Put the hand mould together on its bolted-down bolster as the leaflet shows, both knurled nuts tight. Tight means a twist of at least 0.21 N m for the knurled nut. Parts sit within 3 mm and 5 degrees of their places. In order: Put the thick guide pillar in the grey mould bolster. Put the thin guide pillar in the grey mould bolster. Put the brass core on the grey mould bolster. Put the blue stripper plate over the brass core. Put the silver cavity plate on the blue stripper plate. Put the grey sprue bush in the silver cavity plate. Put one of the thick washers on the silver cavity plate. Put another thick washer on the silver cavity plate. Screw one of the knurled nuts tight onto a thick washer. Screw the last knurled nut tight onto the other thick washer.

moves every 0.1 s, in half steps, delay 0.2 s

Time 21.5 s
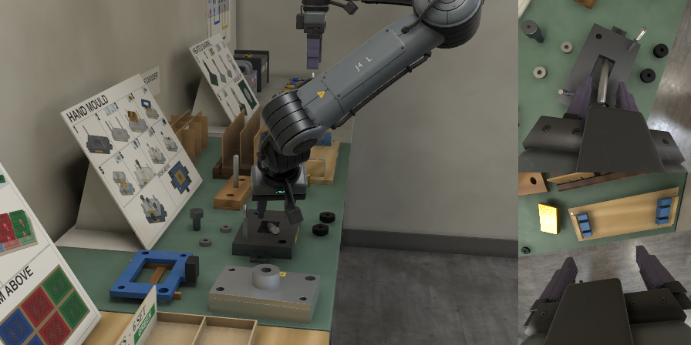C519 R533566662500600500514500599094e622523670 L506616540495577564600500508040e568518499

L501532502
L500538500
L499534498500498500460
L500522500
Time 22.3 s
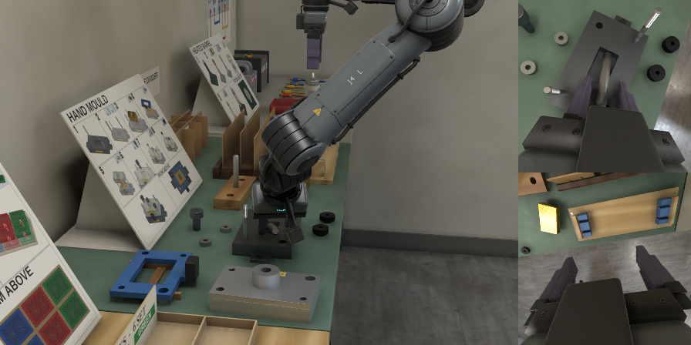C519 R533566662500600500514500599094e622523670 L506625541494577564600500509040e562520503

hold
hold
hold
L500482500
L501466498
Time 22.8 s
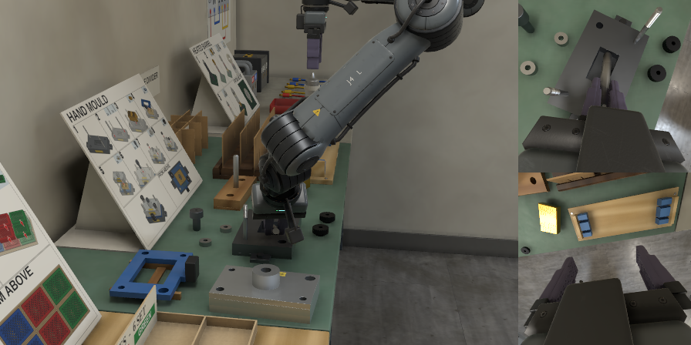C519 R533566662500600500514500599094e622523670 L506625541494577564600500509015e562520503

L501458496494500500500e537494488
L502458492484500497500
L505464489470500495500
L505470483457500496500
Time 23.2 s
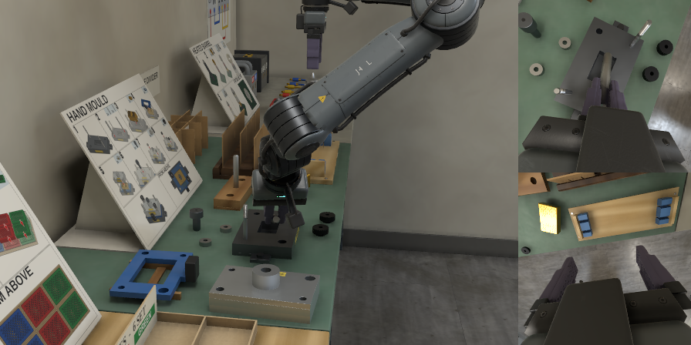C519 R533566662500600500514500599094e622523670 L506618540494580560600500509015e568519501

L505474483451500496500
L505478485452500494500
L504482487452500494500
L505484489452500494500
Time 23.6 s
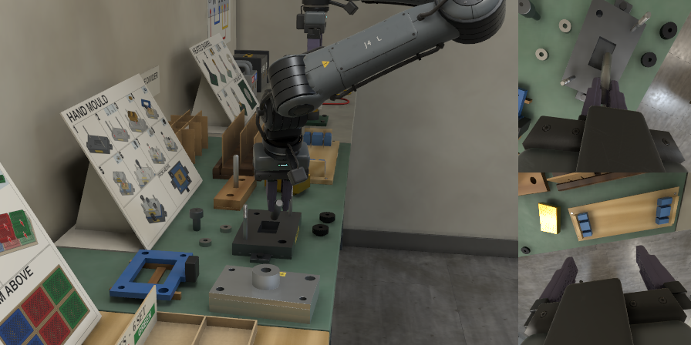C519 R533566662500600500514500599094e622523670 L507611537497595531600500509015e576516497

L505486491452500494500e482518524
L504488493449500495500e478526537
L504492493449500495500e475528547
L504496493450500493500
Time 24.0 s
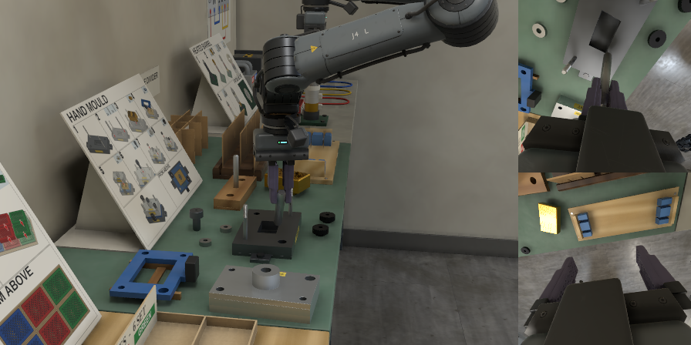C519 R533566662500600500514500599094e622523670 L508608534501600494599500510015e573518499

L504498495452500494500
L502502499457500496500
L502510499470500495500
L502514499482500497500
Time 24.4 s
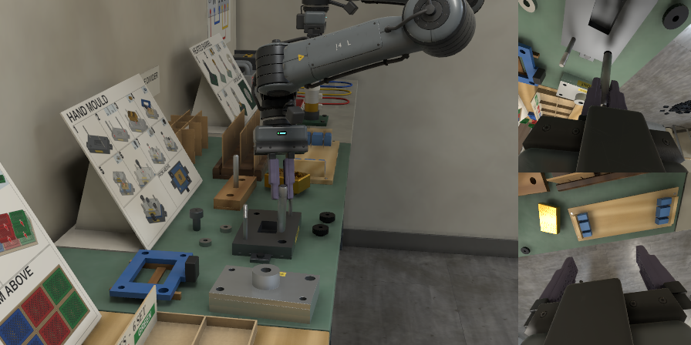C519 R533566662500600500514500599094e622523670 L509607532504591458599501510015e568524510

hold
L500502500496500499500
hold
hold
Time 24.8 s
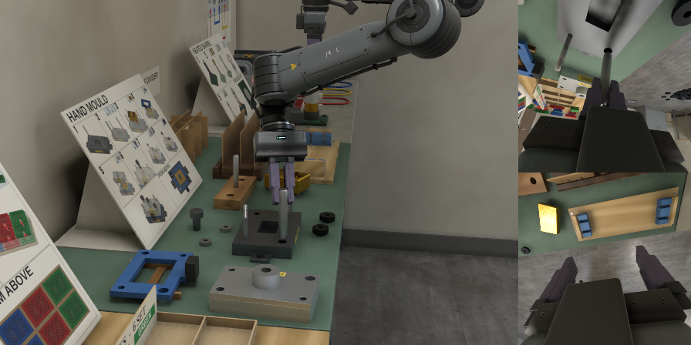C519 R533566662500600500514500599094e622523670 L510608532505585448599500510015e563525513

L500502500
L500504500
L498506499
L500508500
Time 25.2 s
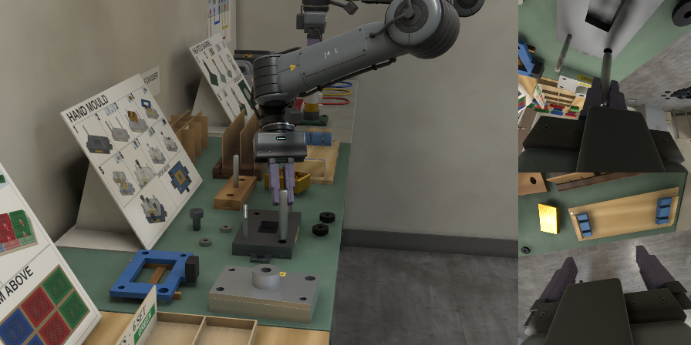C519 R533566662500600500514500599094e622523670 L509609532506585447599500510015e562525513

L500510500
L500510500
L500508500
L500508500
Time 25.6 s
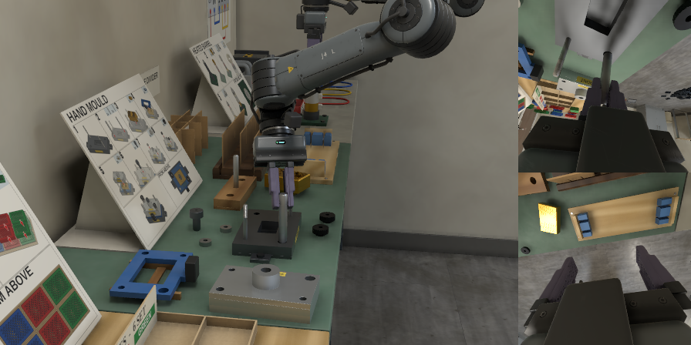C519 R533566662500600500514500599094e622523670 L509611532506585447599500510015e561525513

L500510500
L500510500
L500510500
L500510500
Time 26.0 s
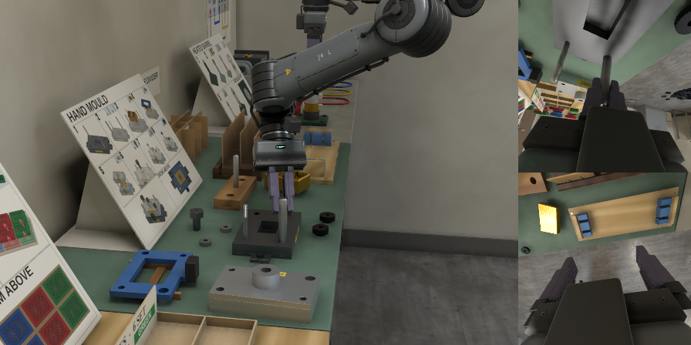C519 R533566662500600500514500599094e622523670 L509613532506585447599500510015e558524512

L500508500
hold
hold
hold
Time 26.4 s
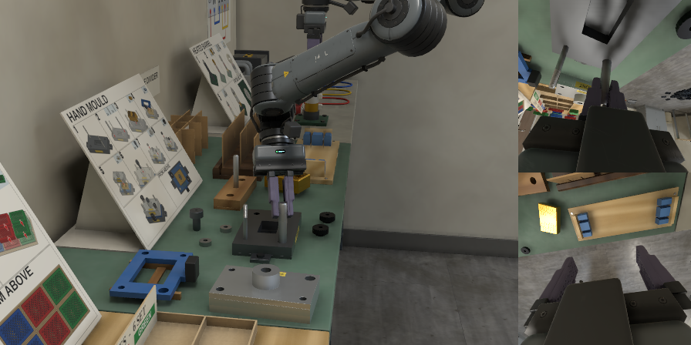C519 R533566662500600500514500599094e622523670 L509615532506585447599500510015e556524512

L500502500500500500515
hold
hold
hold
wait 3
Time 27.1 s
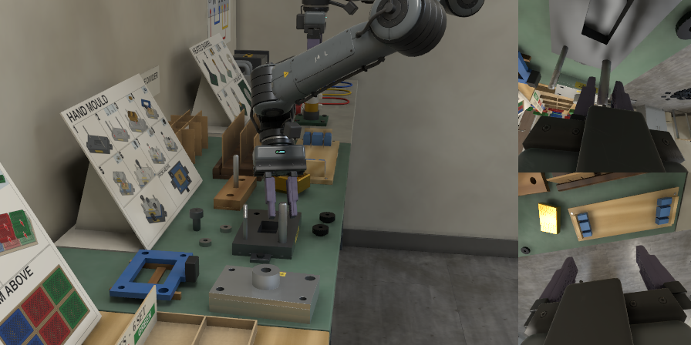C519 R533566662500600500514500599094e622523670 L509615532506585447599500510030e556524512

hold
L499470504
L498444506
L501460502
Le521498492
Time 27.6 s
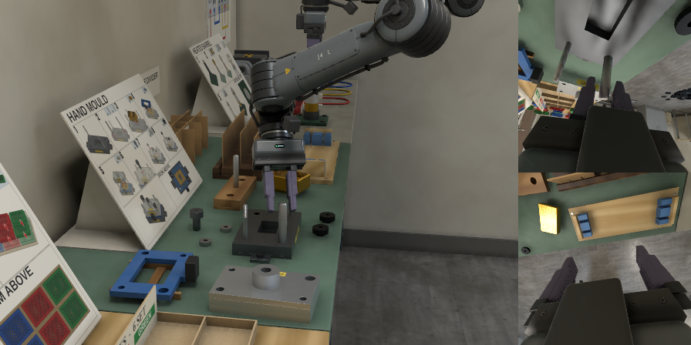C519 R533566662500600500514500599094e622523670 L509611533505585447599500511030e558524512

L499498498
Le511494483
hold
Le507494483
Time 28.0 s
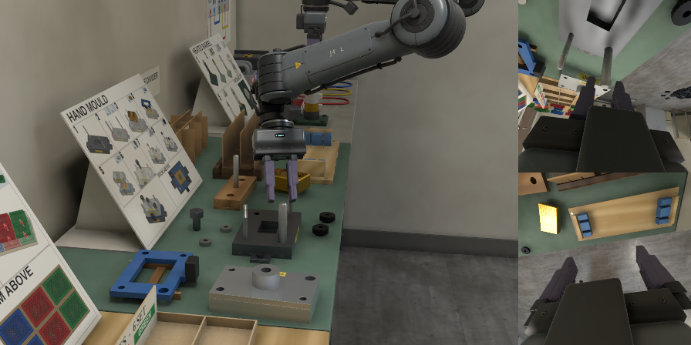C519 R533566662500600500514500599094e622523670 L509608533506585447599500511030e565525513

L497496503502500501506
L493474525501498502500
L481452555503494503500e508512528
L473464584513482506500e501518544
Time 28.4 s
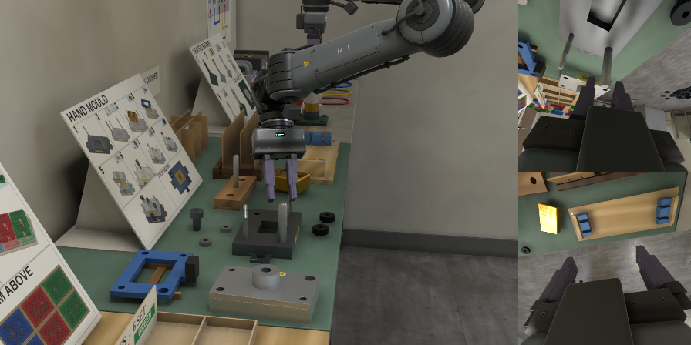C519 R533566662500600500514500599094e622523670 L509605535506585448599500511030e567524511

L470488600520470510500e492520562
L466500607521466513500e485520571
L465502611523466515500
L465500611523464515500
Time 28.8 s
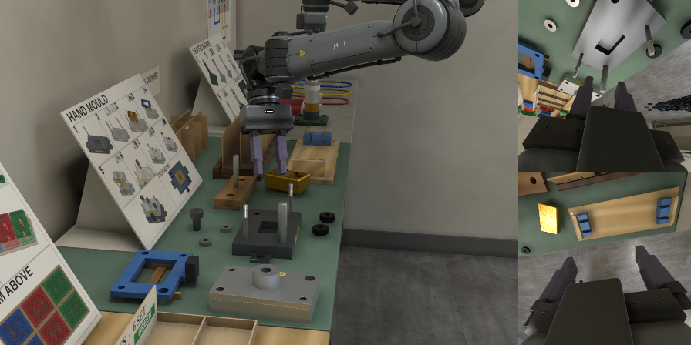C519 R533566662500600500514500599094e622523670 L502601556509591461595504531036e566529524

L465500609525464514500
L463500608525464514500
L463500608523464513500
L463502608523466513500
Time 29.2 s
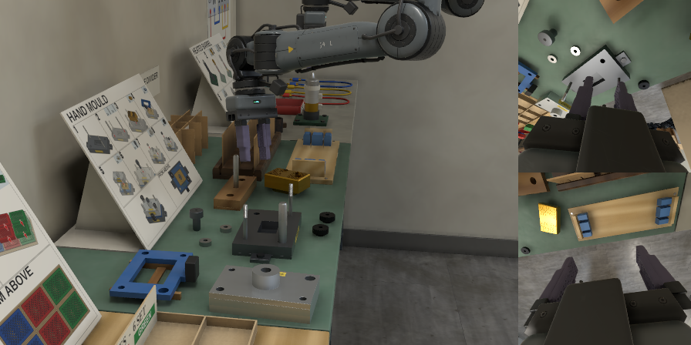C519 R533566662500600500514500599094e622523670 L496601577508597478584505554036e563531535

L464502606523466513500
L469508591518474510500
L476514574512484508500
L485512542
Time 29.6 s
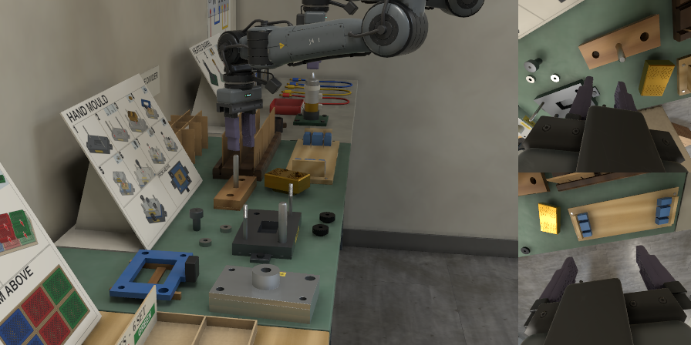C519 R533566662500600500514500599094e622523670 L488601601502600496567501574036e559531548

hold
L500500500
hold
L500502500
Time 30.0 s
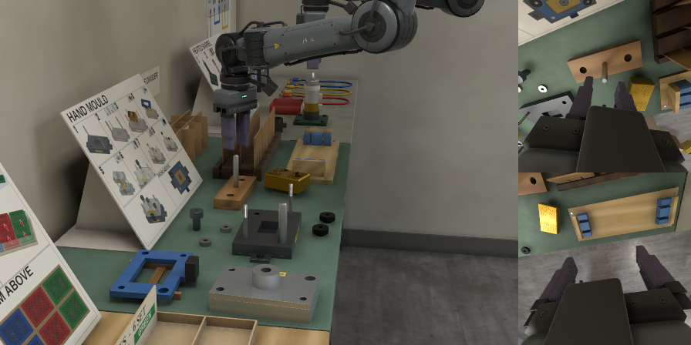C519 R533566662500600500514500599094e622523670 L485603608500600500563500577036e555530554

L500516500
L501532498
L500542500
L500548500
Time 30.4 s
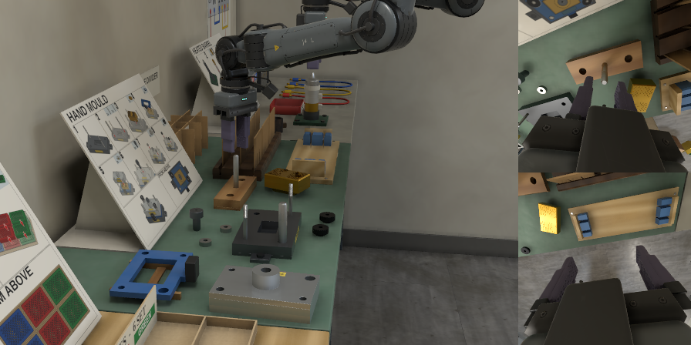C519 R533566662500600500514500599094e622523670 L485606608500600500563500577036e555530554

L500546500
L500540500500500500464
L500526500
L500512500
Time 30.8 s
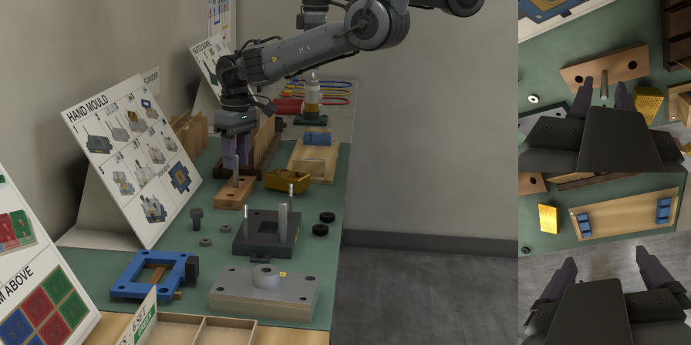C519 R533566662500600500514500599094e622523670 L485617608500600500563500577036e551529556

hold
hold
hold
L500474500
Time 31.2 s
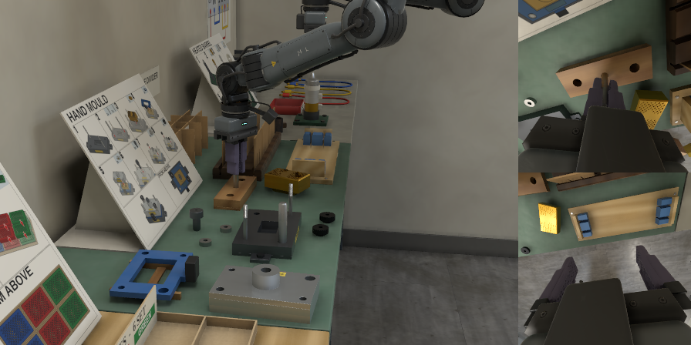C519 R533566662500600500514500599094e622523670 L486619608500600500563500577011e551529556

L501450496
L509452471
L517466443
L525482422
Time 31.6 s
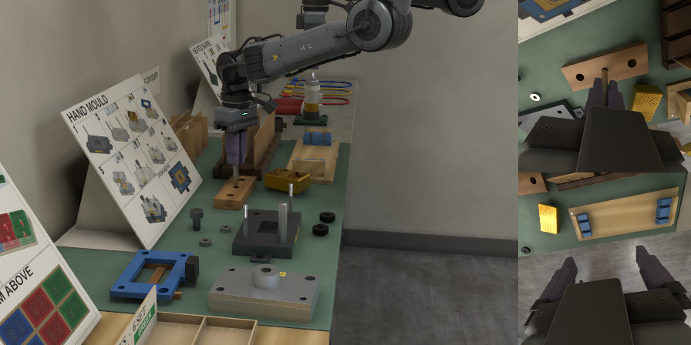C519 R533566662500600500514500599094e622523670 L486611606500600500563500577011e555530553

L527494416
L528498412
L526500412
L526504414
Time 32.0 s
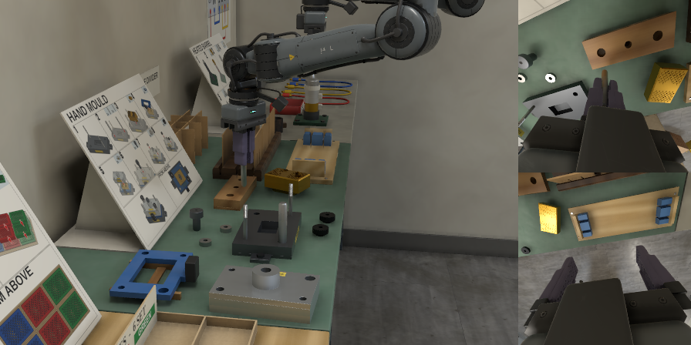C519 R533566662500600500514500599094e622523670 L491608590500600500563500577011e564531545

L525510418
L520520433
L514526454
L507518477
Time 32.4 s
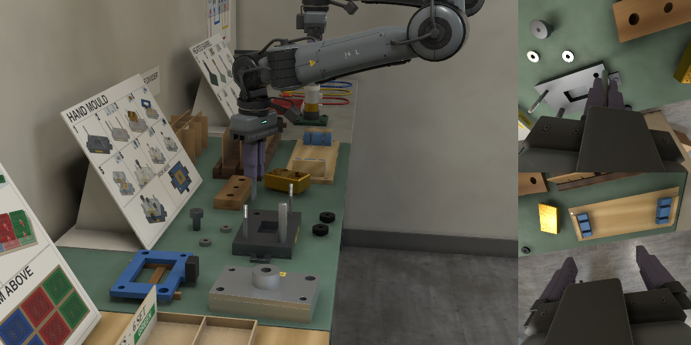C519 R533566662500600500514500599094e622523670 L496610572500600500563500577011e576531538

hold
hold
hold
L500500500
L498504499
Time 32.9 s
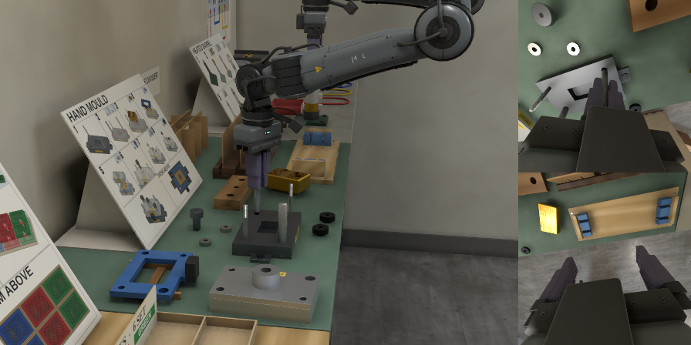C519 R533566662500600500514500599094e622523670 L498613567500600500563500577011e578530536

L498508499
L500508500
L500508500
L500508500
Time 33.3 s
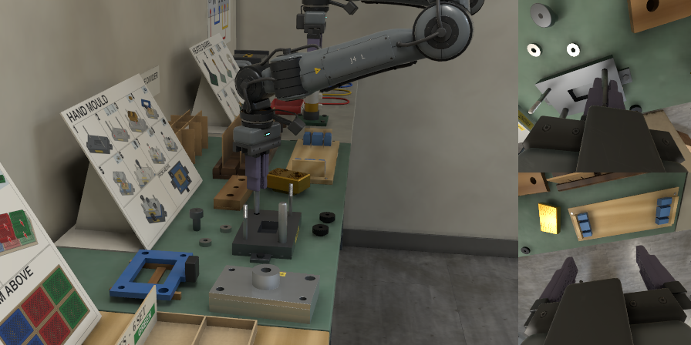C519 R533566662500600500514500599094e622523670 L498614567500600500563500577011e577530536

L500508500
L500508500
L500508500
L500510500
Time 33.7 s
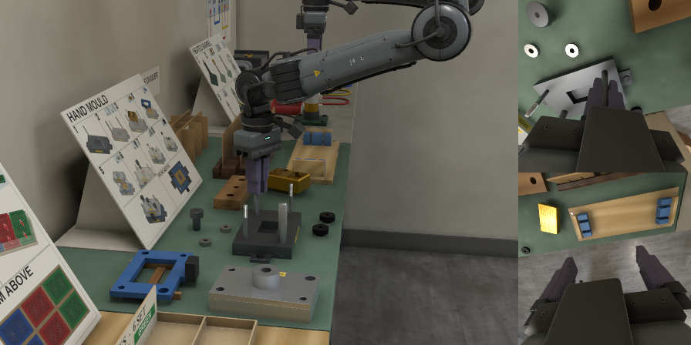C519 R533566662500600500514500599094e622523670 L498616567500600500563500577011e577531536

L499510502
L499508502
L500506500
hold
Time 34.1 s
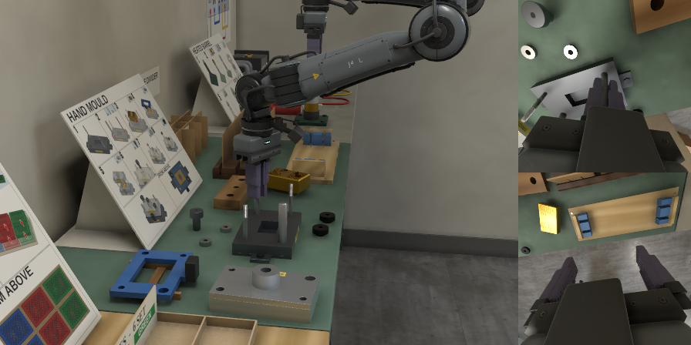C519 R533566662500600500514500599094e622523670 L498618567500600500563500577011e576531536

hold
L500500500500500500515
hold
hold
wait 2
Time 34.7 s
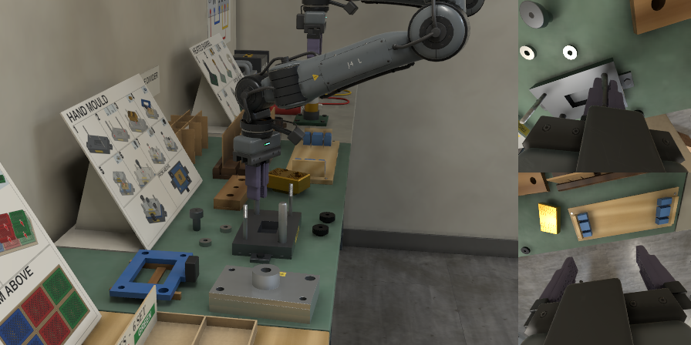C519 R533566662500600500514500599094e622523670 L498619567500600500563500577013e576531536

hold
hold
hold
L500472500500498500500
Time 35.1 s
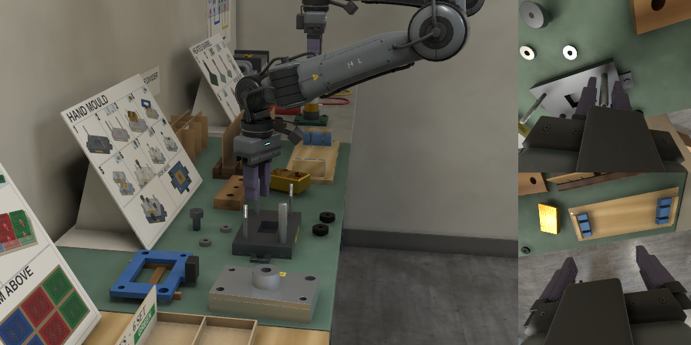C519 R533566662500600500514500599094e622523670 L498619567500600500563500577026e576531536

L501442502500496500540
L506426516500496500540
L512426535500496500540
L520462560500494500540
